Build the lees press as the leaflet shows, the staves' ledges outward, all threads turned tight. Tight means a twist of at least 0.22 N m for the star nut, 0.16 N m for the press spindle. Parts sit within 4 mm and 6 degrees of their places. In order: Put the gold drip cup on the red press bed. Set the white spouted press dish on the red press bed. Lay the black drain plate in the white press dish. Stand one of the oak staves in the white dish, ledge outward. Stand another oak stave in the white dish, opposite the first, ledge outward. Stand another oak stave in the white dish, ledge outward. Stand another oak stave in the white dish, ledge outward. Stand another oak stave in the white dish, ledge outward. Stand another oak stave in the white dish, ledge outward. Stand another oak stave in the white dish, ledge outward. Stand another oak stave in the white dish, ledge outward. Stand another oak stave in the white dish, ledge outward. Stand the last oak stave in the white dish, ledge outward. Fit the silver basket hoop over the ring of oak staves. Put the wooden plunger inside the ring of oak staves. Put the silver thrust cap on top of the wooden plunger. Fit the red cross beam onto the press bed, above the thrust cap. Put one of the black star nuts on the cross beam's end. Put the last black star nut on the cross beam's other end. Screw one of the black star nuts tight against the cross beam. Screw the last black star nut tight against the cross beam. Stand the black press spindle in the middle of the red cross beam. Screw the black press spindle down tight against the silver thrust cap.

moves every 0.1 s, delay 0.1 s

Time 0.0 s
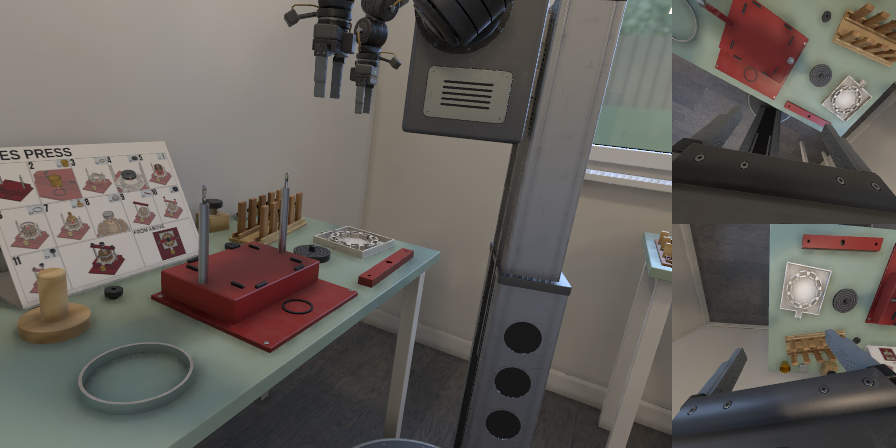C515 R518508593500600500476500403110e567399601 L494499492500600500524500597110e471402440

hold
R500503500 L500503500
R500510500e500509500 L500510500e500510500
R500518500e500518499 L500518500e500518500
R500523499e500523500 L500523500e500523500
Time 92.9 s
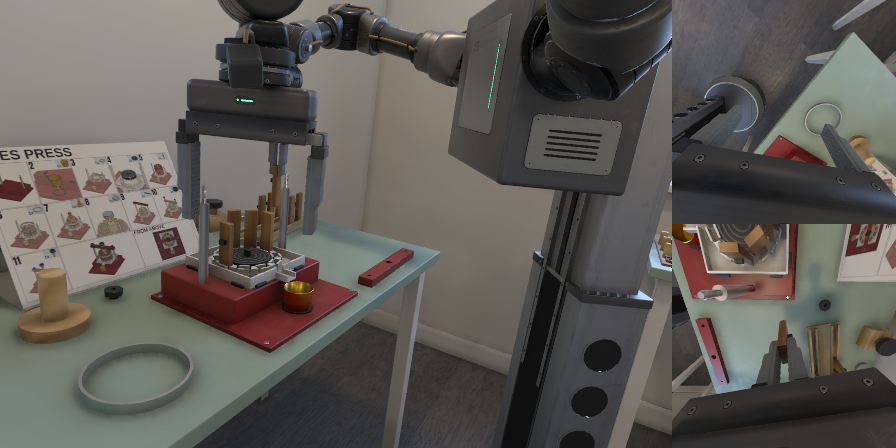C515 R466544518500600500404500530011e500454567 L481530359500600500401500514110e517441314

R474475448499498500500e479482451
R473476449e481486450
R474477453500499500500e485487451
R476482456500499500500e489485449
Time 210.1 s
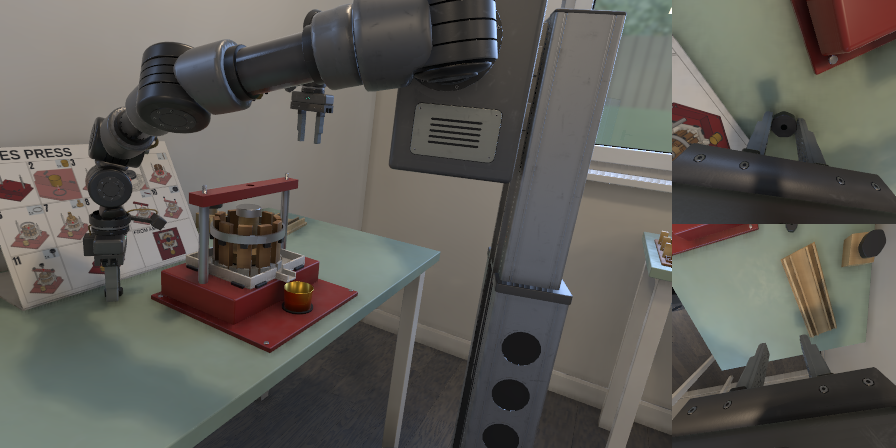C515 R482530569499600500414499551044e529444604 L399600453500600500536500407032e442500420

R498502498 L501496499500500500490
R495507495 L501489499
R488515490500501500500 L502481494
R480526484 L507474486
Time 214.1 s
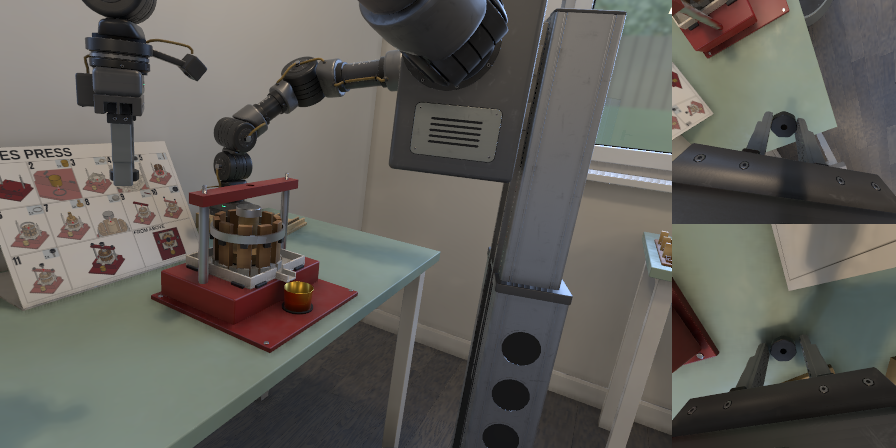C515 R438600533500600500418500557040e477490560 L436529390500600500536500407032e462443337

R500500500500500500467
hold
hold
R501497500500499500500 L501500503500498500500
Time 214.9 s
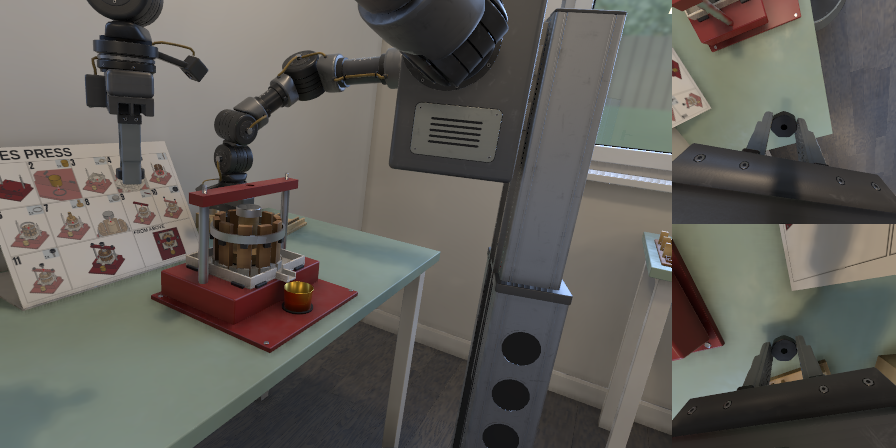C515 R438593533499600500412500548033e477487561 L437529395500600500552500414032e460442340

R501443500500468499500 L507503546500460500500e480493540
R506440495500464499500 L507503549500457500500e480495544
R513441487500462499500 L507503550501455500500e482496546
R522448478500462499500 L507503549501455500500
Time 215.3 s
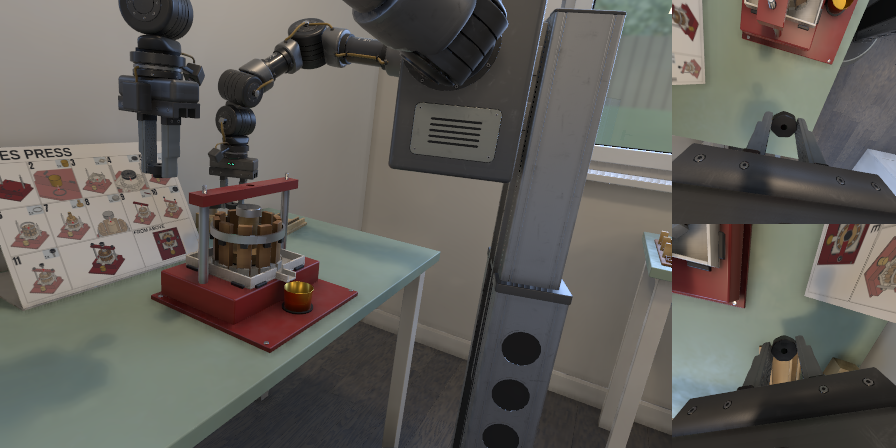C515 R439569531499600500400499502033e478467564 L439531415500600500591500458032e451440357

R529456469500463499500 L506502549501456500500
R534461463500464499500 L507503548501457500500
R536465461500465499500 L506503545500459500500
R535467463500466499500 L505505540500461500500e494503540
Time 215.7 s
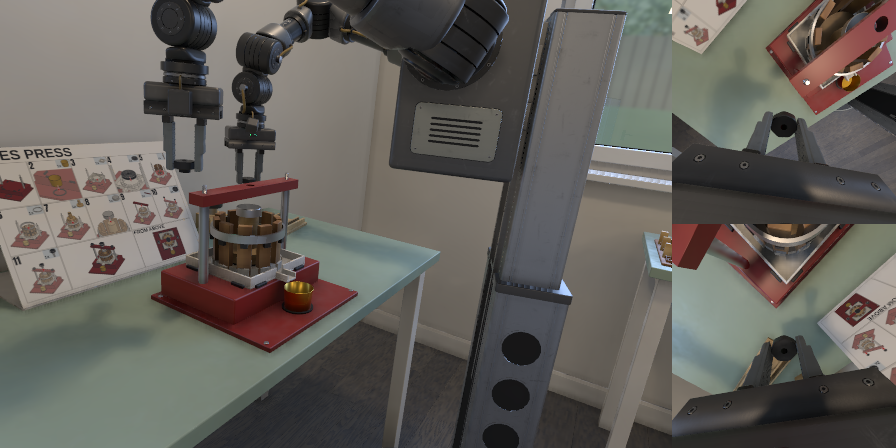C515 R452551519500600500413500450033e481448562 L441532436500600500598500520032e444440376

R531471467500470499500e504469480 L505507534501464500500
R527476471500475499500 L503509524501471501500
R521481476500480499500 L502509512500480500500
R518486480500482499500 L501507505500489500500
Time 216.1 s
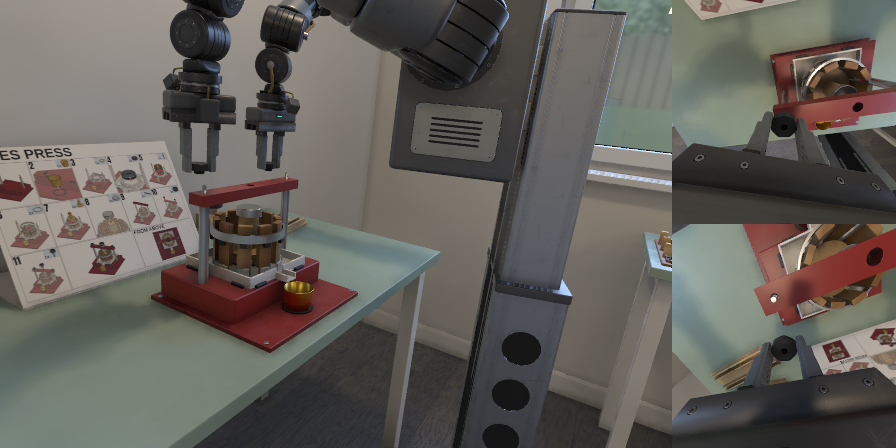C515 R465539506500600500441500419033e483435554 L442535448500600500577500563032e441442391

R516489483500482499500 L499503501
R513494485500483500500
R509500490500486500500
R505503494499491499500
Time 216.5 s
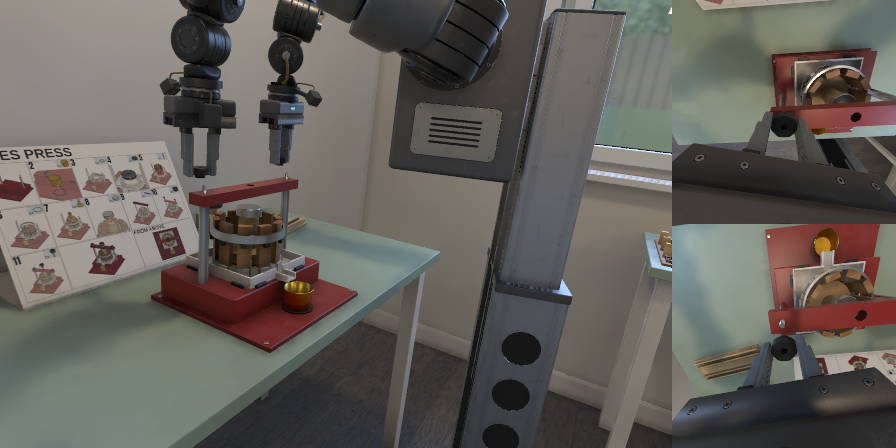C515 R471535499500600501463501407033e483431549 L442536449500600500573500568032e441444393

L500500500500499500500
hold
L500500501500500500500
R501500500
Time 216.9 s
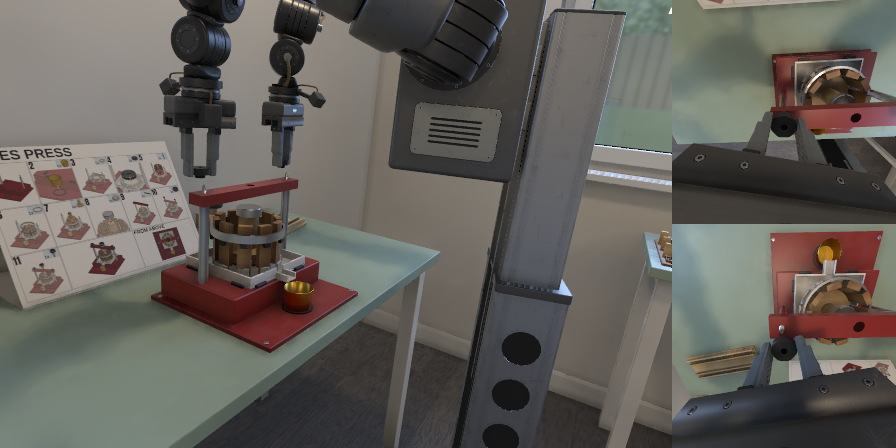C515 R472536498501600500468500405033e483431548 L442537449500600500573500569032e441444392

hold
hold
hold
R504500499 L503501497
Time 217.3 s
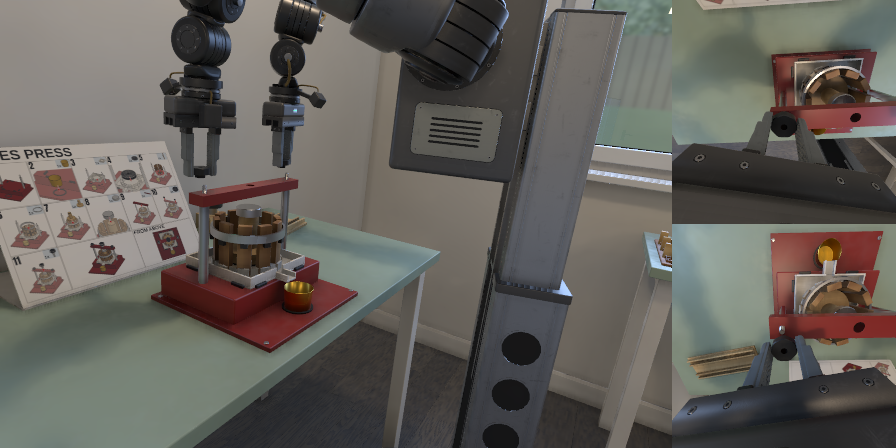C515 R472536498501600500468500405033e483431548 L442536449500600500573500568032e441444393

R507501497500500499500 L506502495
R508501496499500498500 L507502494
R508501497 L506501495
R505501498500500499500 L504501497
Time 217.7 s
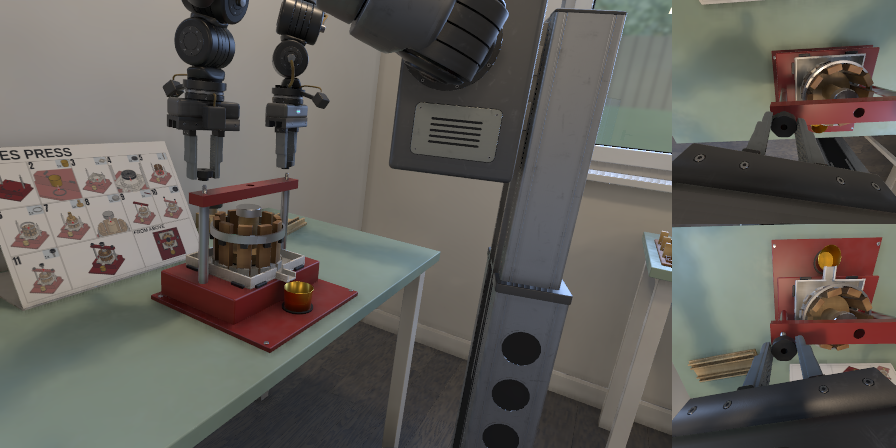C515 R474537497502600499468500405033e482432548 L444537448500600500573500568032e441445391

R503501499500500499500 L502501498
R502502499 L501502499
R501503500 L500504500
R500505500 L500506500
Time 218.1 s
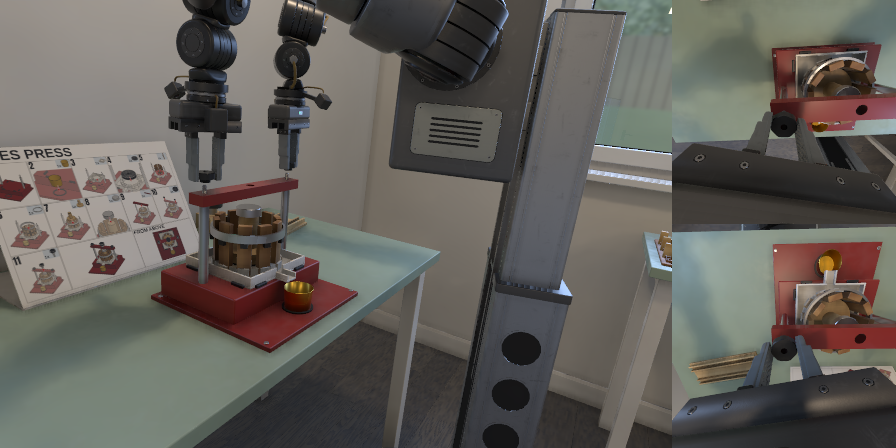C515 R476537497504600499468500405033e482432548 L445538447500600500573500568032e440445390

R500507500 L500507500
R500508500 L500507500
R500508500 L500509500
L500510500
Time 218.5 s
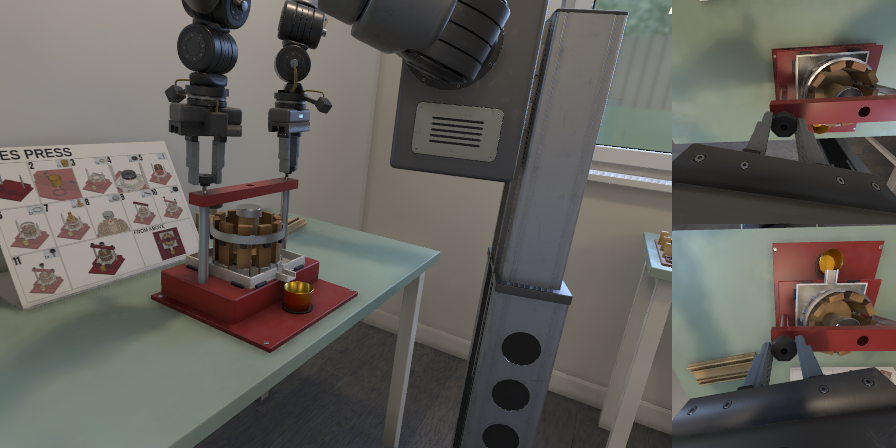C515 R476539497503600499468500405033e481434548 L445539447499600500573501568032e440446391

R499507501
hold
hold
R498503501 L500505500
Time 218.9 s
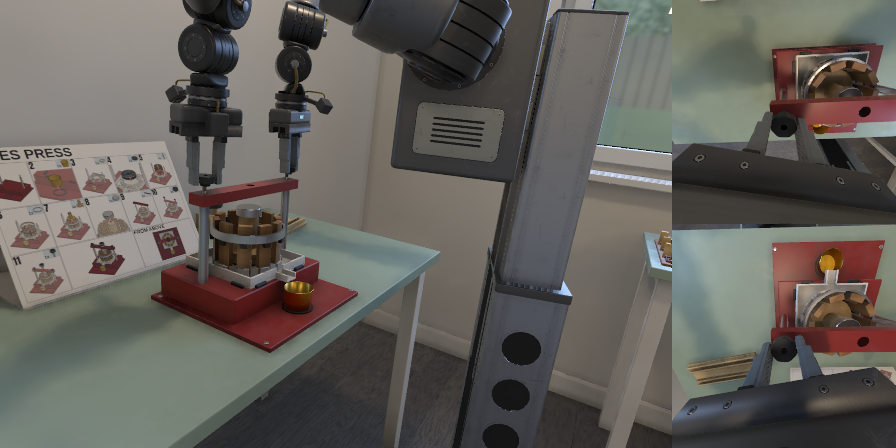C515 R476539497503600499468500405032e481434547 L445539446499600500573501568032e440447391

R498498501 L500500501
R496494502 L498496502
R494491503 L496492505
R493491503 L496491506
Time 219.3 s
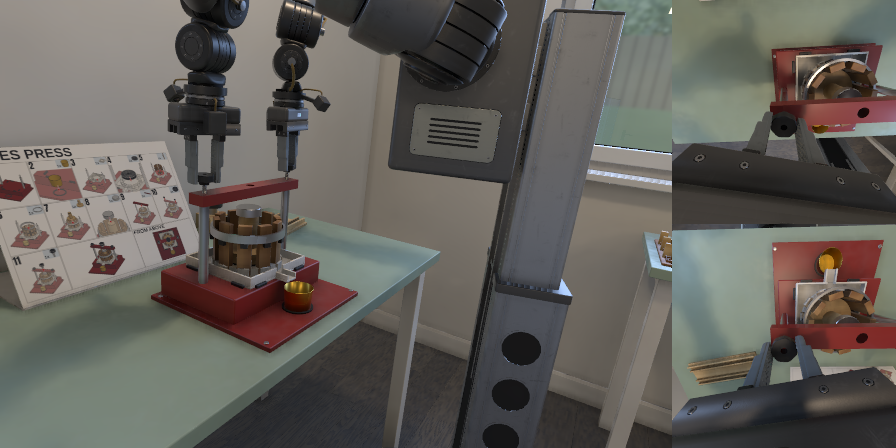C515 R475538497504600499468500405032e482433548 L444539447500600500573500568032e440446391

R493494503e503494501 L496494506
R495497502e502496499 L497497504
Re501498500
L499500500
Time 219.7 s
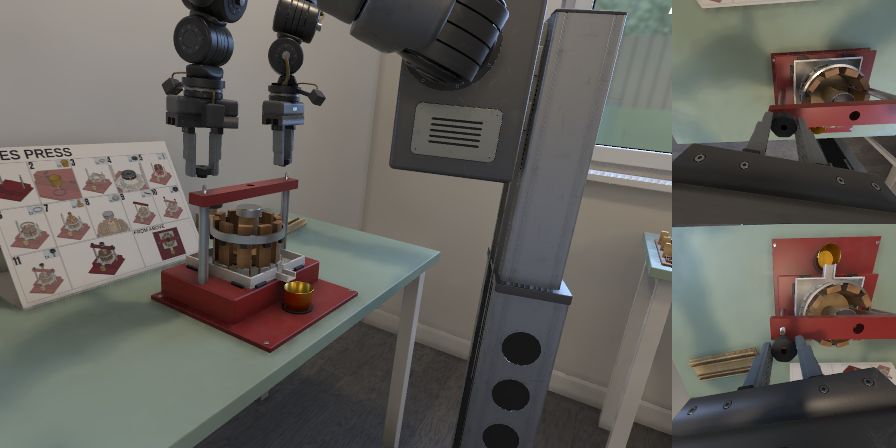C515 R472536498504600499468500405032e483431549 L443536449500600500573500568032e441445392

hold
hold
R500500500
hold
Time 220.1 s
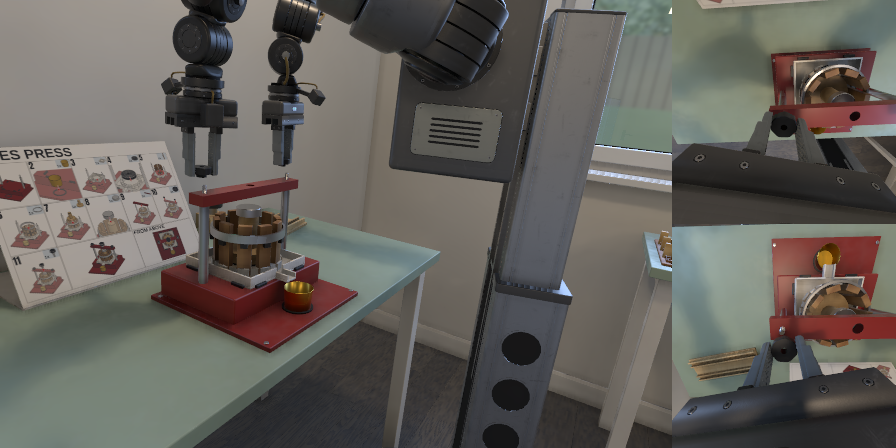C515 R472536498504600499468500405032e483431549 L442536449500600500573500568032e441445392

hold
R505503498499500498500 L503502497
R509505497499500497500 L506504494501500501500
R508505497499500497500 L506504493
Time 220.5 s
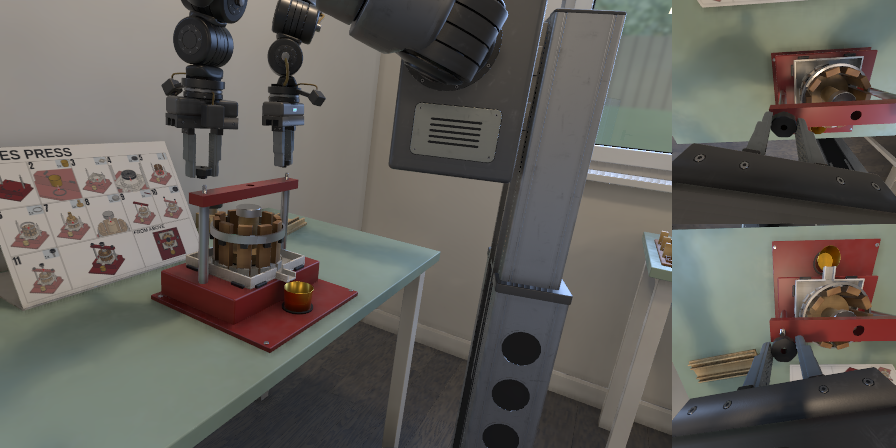C515 R473536498506600498468500405032e483432549 L443537448500600500573500568032e441445392

R506504498 L504503495
R503504499500500499500 L502503498
R501504500 L501504500
R499504500 L499504500
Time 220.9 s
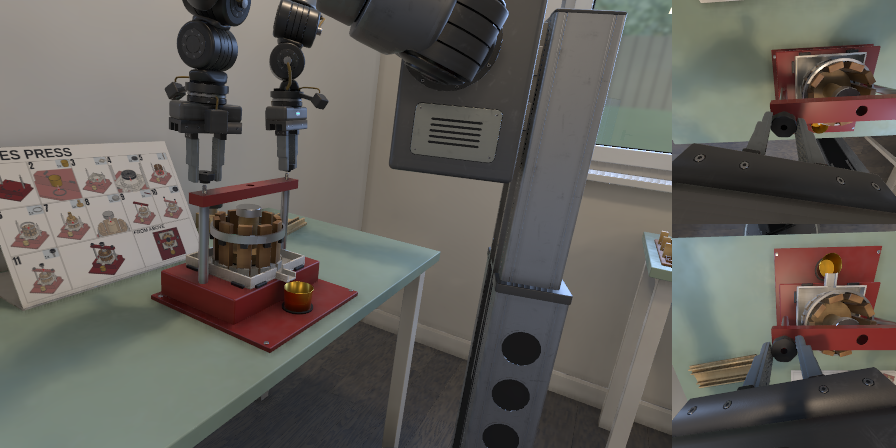C515 R476538497508600498468501405032e482434549 L445538447499600501573500568032e440446390

R498503500 L498503500
L499502499e500498498
R500501499
R501501498 L501501499
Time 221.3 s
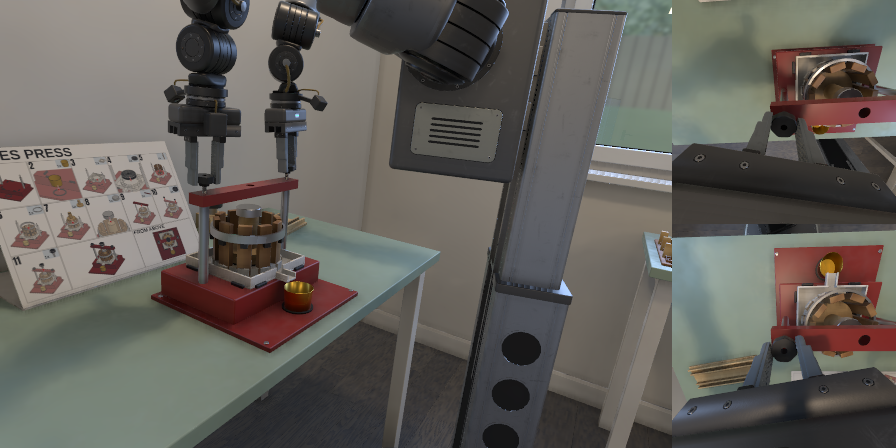C515 R475539497508600498468501405032e481435549 L444540447499600501573500568032e440446390

L502501499
R501501500 L502501500
R502501500
R502500501 L502500501
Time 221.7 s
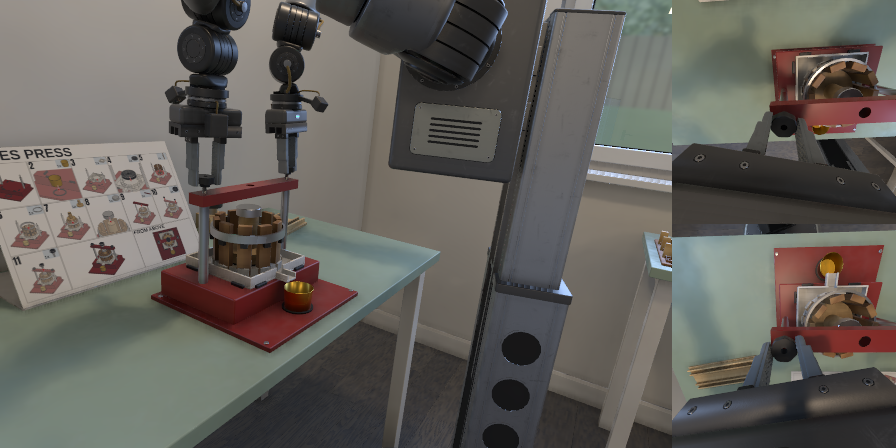C515 R476540497508600498468501405032e481435548 L445540447499600501573500568032e440446390

R501500502 L501500502
R500500502
R499501501 L500500501
R498501501 L499501501
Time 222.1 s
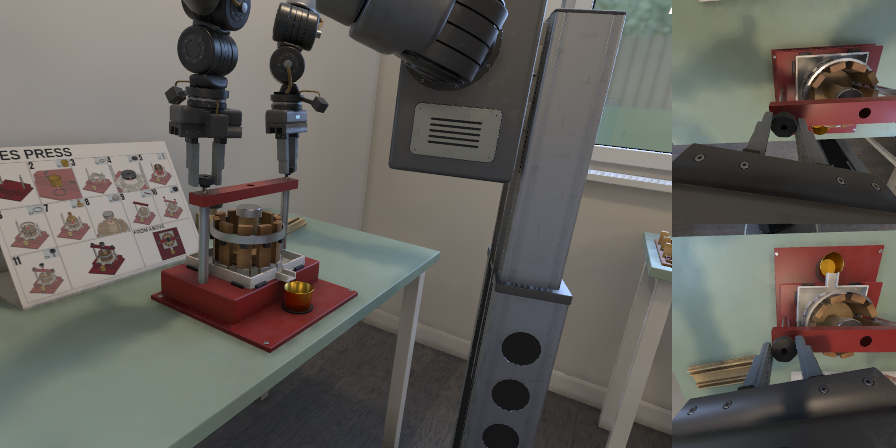C515 R476540497508600498468500405032e481435549 L445540447499600501573500568032e440446391

R498500500 L499501500
R499500500
R500501500 L501501500
R500504500 L501504500
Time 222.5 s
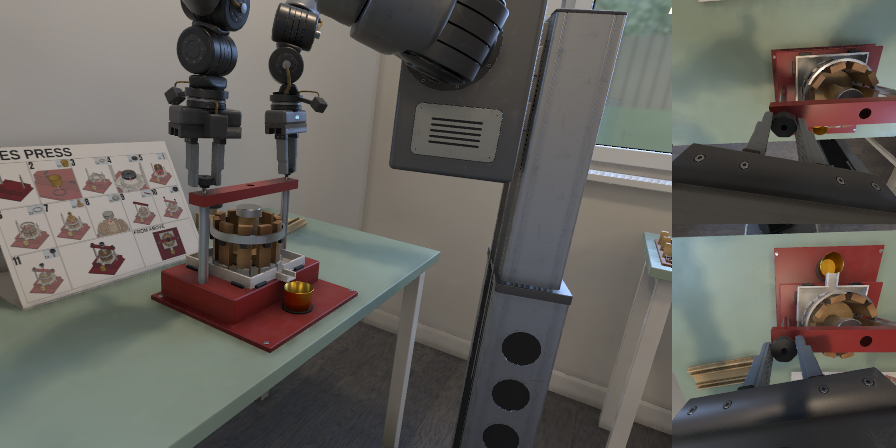C515 R475540497508600498468501405032e481435549 L445540447499600501573500568032e440447391

R500507500 L500506500
R500505500 L500505500
hold
hold
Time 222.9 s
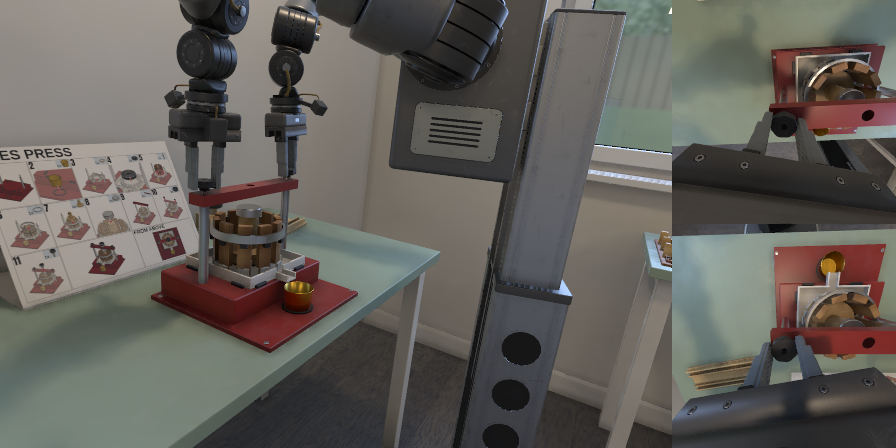C515 R475541497508600498468501405032e480436549 L444542447499600501573500568032e440448391

R500503500500500500510
hold
hold
hold
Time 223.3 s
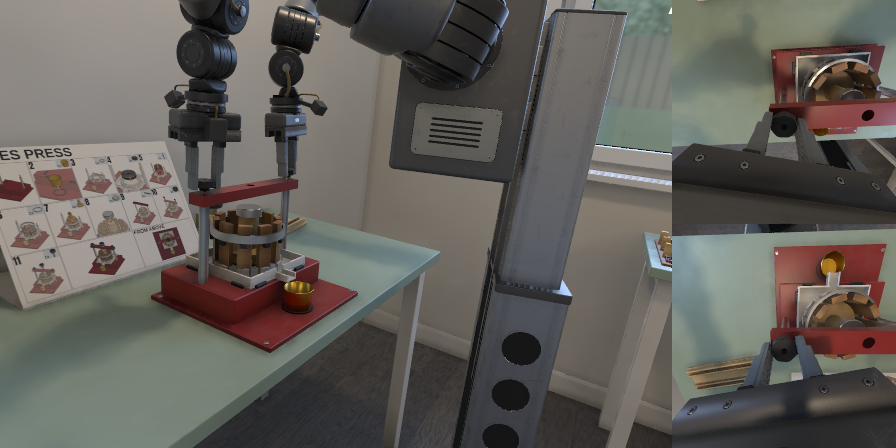C515 R475541497508600498468501405033e480436549 L444542447499600501573500568032e440448391

R500500500
hold
R500498500500500503500
R499498500502500507500
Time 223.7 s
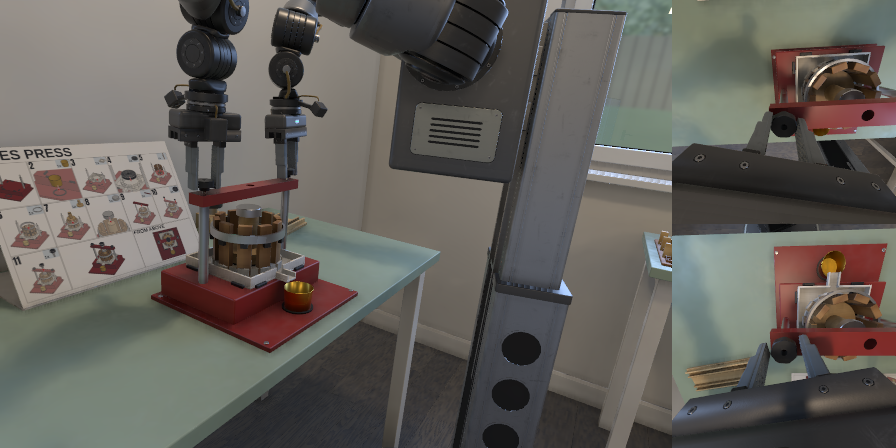C515 R475542497508600498468501405042e480437548 L444542447499600501573500568032e440448391

R499498500502500507500
R500499500501501503500
R500499500500503501500
R500500500500503500500
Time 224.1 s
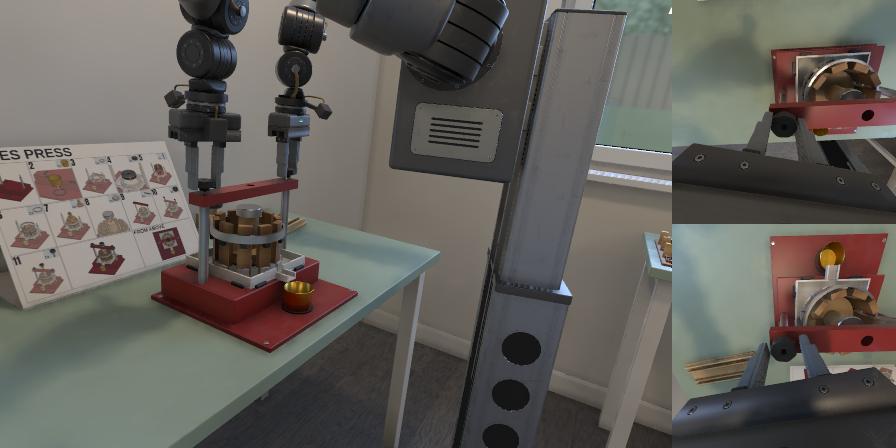C515 R475541497500600500467500406042e480435547 L444542447499600501573500568032e440448391

R500500500500502500500
hold
hold
R500500500500500500460
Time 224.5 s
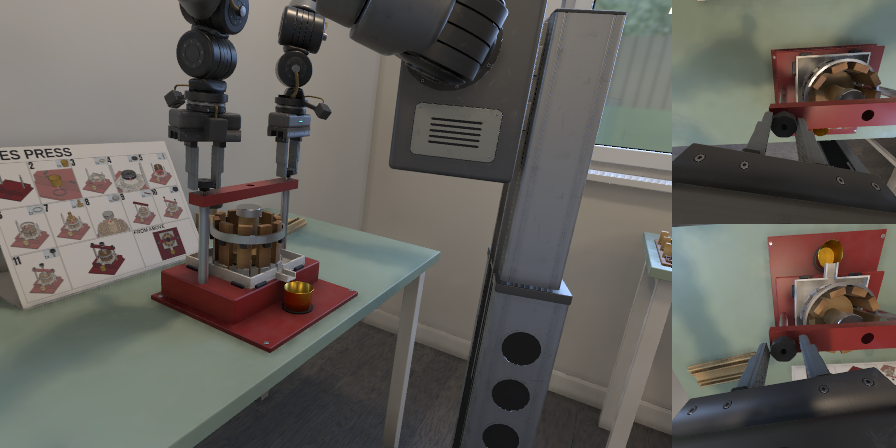C515 R475541497500600500464500407042e480435547 L444542447499600501573500568032e440448391

R500500500500500500460
R500500500500500500460
R500500500500500500465
hold
